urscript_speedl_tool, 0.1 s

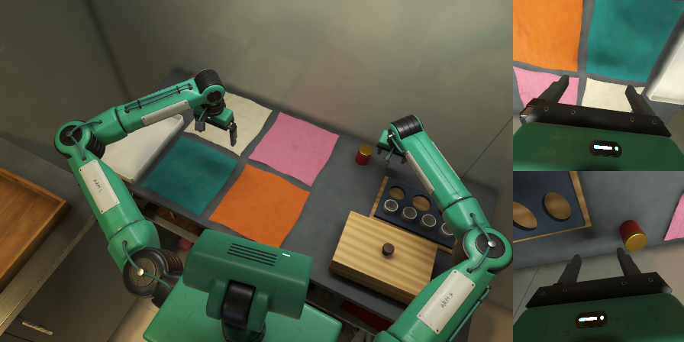R 436 1021 726, 15 95 27, -88 0 48, 69. L -134 946 756, 0 100 0, -88 0 48, 110. Base. Camera 1132, -1 84 55, 100 1 0

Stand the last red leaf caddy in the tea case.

speedl(in_tool([-0.049, 0.205, 0.020, 0.00, 0.00, 0.00]), a=5) # right
rq_move(94) # right
speedl(in_tool([0.000, 0.003, 0.001, 0.00, 0.00, 0.00]), a=5) # left
rq_move(0) # left
set_base([0.000, 0.000, 0.00])
